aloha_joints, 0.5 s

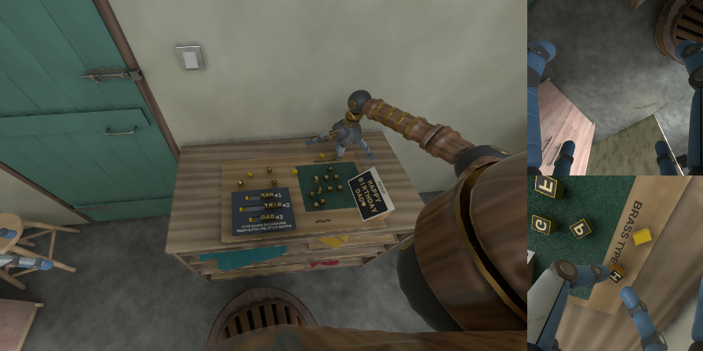R joints 71 69 -97 83 70 -81 49, 659 -549 62, 0 0 -100, 83 -56 0, 27, tips 0 -24 179, 146 0 158, 1 23 179, -146 0 158. L joints -72 -66 103 133 80 -115 110, 365 554 300, 0 0 -100, 0 -100 0, 195, tips 0 110 179, 110 0 179, 0 -110 179, -110 0 179. Torso joints 413. Base. Head -16 55. Camera 104 -20 847, 55 -16 -82, -28 -96 0
[-1.263, -1.150, 1.789, 2.317, 1.388, -2.006, 1.922, 1.00, 0.000, 0.110, 0.179, 0.110, 0.000, 0.179, 0.000, -0.110, 0.179, -0.110, 0.000, 0.179, 1.233, 1.207, -1.699, 1.453, 1.218, -1.411, 0.863, 0.14, 0.000, -0.024, 0.179, 0.146, 0.000, 0.158, 0.001, 0.023, 0.179, -0.146, 0.000, 0.158, 0.413, 0.000, 0.000, 0.000, -0.282, 0.960]

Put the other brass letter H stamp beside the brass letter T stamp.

[-1.263, -1.150, 1.789, 2.317, 1.387, -2.006, 1.921, 1.00, 0.000, 0.110, 0.179, 0.110, 0.000, 0.179, 0.000, -0.110, 0.179, -0.110, 0.000, 0.179, 1.233, 1.207, -1.707, 1.454, 1.216, -1.401, 0.864, 0.14, 0.000, -0.024, 0.179, 0.146, 0.000, 0.158, 0.001, 0.024, 0.179, -0.146, 0.000, 0.158, 0.413, 0.000, 0.000, 0.000, -0.280, 0.959]
